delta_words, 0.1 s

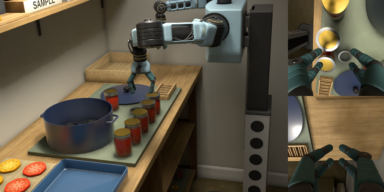R 68 568 2196, 0 100 0, 31 0 95, 13, tips 19 -14 131, 19 14 131, -19 14 131, -19 -14 131. L -45 612 1631, 1 100 0, -99 1 12, 64, tips 19 40 131, 19 -40 131, -19 -40 131, -19 40 131. Base. Camera 777, -2 37 93, 100 6 0

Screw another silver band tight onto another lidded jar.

R right 0 close 1t500500500i500500500m500499500r500500500 L left 11 away 23 ccw 32 close 1t500500500i500500500m500501500r500501500 B500500500
